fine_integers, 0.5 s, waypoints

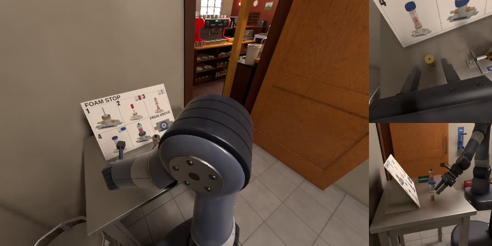R 447 211 64, 71 4 -71, 6 -100 1, 48. Camera 18 118 580, 70 -33 -63, -43 -91 0
44676,21089,6389,-28847,-910,-11991,4830

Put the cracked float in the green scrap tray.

48088,21415,2981,-28794,-752,-12053,4830
